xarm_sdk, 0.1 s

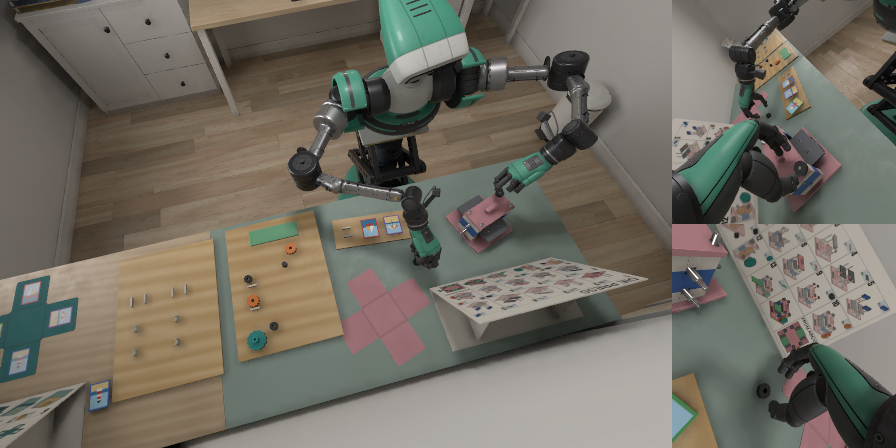R 605 -108 60, 10 -17 -98, 89 45 2, 42, tips 15 18 124, 23 75 126, 6 75 125, -10 40 66, -21 39 60. L 481 193 167, 0 0 -100, -11 99 0, 34, tips 16 -22 124, 24 -71 125, 6 -72 125, -10 -41 67, -21 -39 60. Base. Camera 886 -415 1021, -43 7 -90, 24 97 -4
right.set_servo_cartesian([605.1, -107.6, 60.5, 179.0, 11.3, 116.4])
right.set_gripper_position(368)
right.move_thumb(15.1, 18.4, 124.4)
right.move_index(23.5, 75.2, 125.5)
right.move_middle(6.3, 74.9, 125.5)
right.move_ring(-9.6, 40.2, 66.4)
right.move_little(-21.1, 38.9, 59.7)
left.set_servo_cartesian([481.4, 193.3, 166.7, 179.8, 0.3, -173.9])
left.set_gripper_position(305)
left.move_thumb(15.6, -22.0, 124.0)
left.move_index(23.9, -71.2, 125.0)
left.move_middle(6.2, -71.8, 124.9)
left.move_ring(-9.8, -40.5, 66.5)
left.move_little(-20.9, -38.8, 59.8)
base.move(0.0, 0.0, 0.0)

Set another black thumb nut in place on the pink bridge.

right.set_servo_cartesian([605.7, -107.8, 58.7, 179.4, 6.5, 116.0])
right.set_gripper_position(338)
right.move_thumb(15.1, 21.7, 123.9)
right.move_index(23.5, 73.6, 125.5)
right.move_middle(6.3, 71.9, 125.0)
right.move_ring(-9.6, 40.2, 65.4)
right.move_little(-20.9, 38.8, 59.6)
left.set_servo_cartesian([481.4, 193.2, 166.7, 179.8, 0.3, -173.9])
left.set_gripper_position(304)
left.move_thumb(15.8, -21.9, 124.3)
left.move_index(24.0, -71.4, 125.1)
left.move_ring(-9.9, -40.6, 66.5)
left.move_little(-20.6, -38.7, 59.8)
base.move(-0.2, -0.1, 0.0)
